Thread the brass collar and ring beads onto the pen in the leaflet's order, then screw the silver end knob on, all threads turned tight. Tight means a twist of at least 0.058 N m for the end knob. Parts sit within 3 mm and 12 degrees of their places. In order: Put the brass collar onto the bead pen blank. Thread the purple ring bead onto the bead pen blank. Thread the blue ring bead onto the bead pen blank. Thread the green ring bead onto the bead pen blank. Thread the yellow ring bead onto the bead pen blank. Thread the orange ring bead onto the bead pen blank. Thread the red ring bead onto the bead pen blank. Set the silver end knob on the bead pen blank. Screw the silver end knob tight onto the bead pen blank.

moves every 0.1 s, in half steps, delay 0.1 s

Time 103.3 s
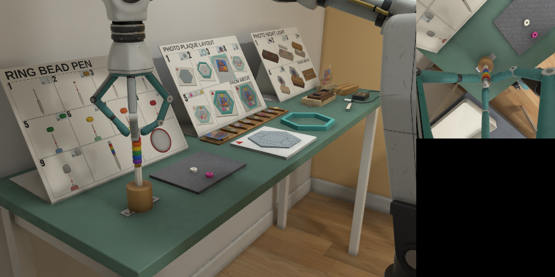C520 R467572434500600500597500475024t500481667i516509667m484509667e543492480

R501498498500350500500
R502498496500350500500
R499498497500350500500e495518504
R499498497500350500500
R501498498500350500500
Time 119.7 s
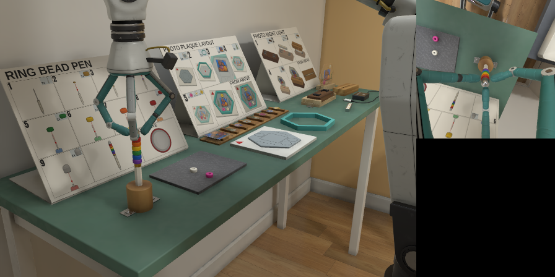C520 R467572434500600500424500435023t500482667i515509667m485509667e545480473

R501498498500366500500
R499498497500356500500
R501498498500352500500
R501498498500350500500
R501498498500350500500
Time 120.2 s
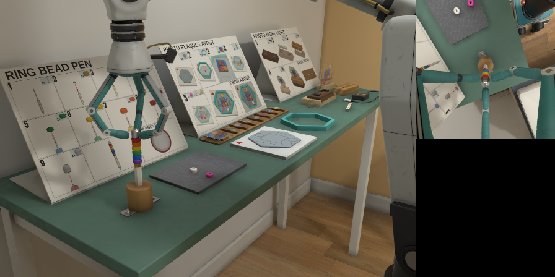C520 R467572434500600500507500400024t500482668i516509668m484509667e544486477

R499498497500350500500e495524509
R499498497500350500500
R501498498500350500500
R502498496499350502500
R501500498499350502500
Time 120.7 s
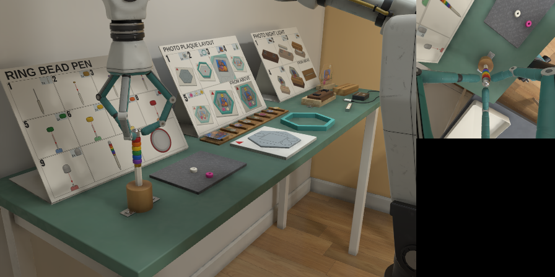C520 R467572434501600500594499465024t500482668i516509668m484509667e543492480

R500498496499350502500
R501498498502350501500
R501498498502350501500
R501498498500350500500
R501500498500348500500
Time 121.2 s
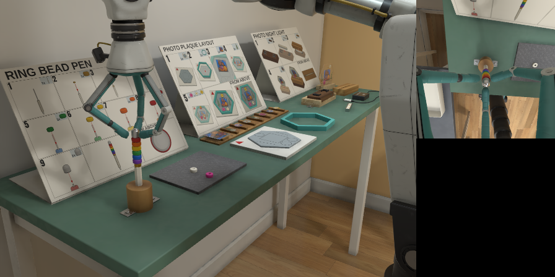C520 R467572434500600500584500555024t500482668i516509668m484509667e543496481

R499498497500348500500e495518502
R501498498500350500500
R502498496500350500500
R499498497500350500500
R499498497500350500500
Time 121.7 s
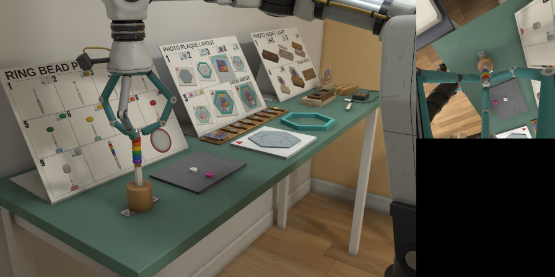C520 R467572434500600500494500600024t500482668i516509668m484509667e542500482

R499498497500350500500
R502500496500350500500
R501500498500350500500
R501498498500350500500
R501498498500350500500e496506498
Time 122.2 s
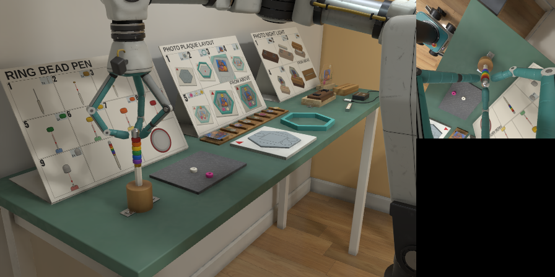C520 R467572434500600500411500545024t500482668i516509668m484509667e542503483

R499498497500374500500
R499498497500418500500
hold
hold
Rt500505500i495498500m504498501
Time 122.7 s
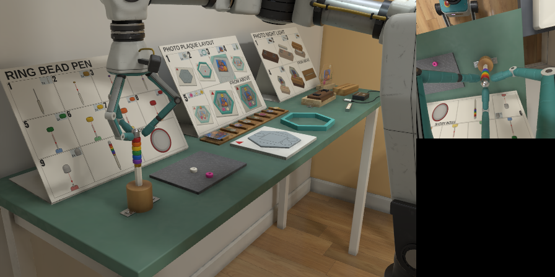C520 R467572434500600500402500481024t500482668i516509668m484509667e542504483

R502498496
Rt500505500i495498500m504498500
Rt500505500i495497500m505497500
Rt500505500m505497500
Rt500501499i499499499m501499499
Rt500503497i496497496m504498496
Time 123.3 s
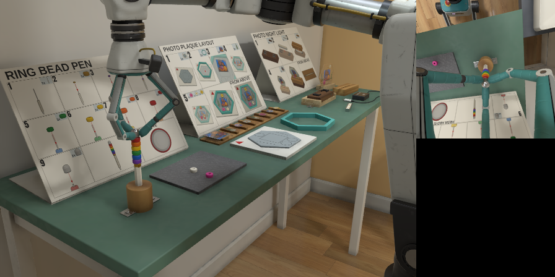C520 R467572434500600500402500480012t500488668i510506669m489507669e542504483

Rt500506495i492495494m508496494
Rt500508495i490494494m510494494
Ri491495495
R501498498500524500500
R501498498500568500500m509495495
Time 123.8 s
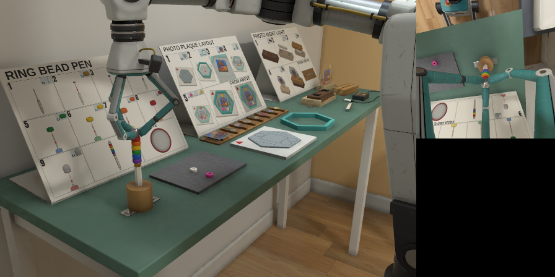C520 R467572434500600500402500480011t500489666i510505667m489506667e542504483

R501498498502610501500
R501498498502636501500
R501498498500646500500
R501498498500650500500
R501498498500650500500
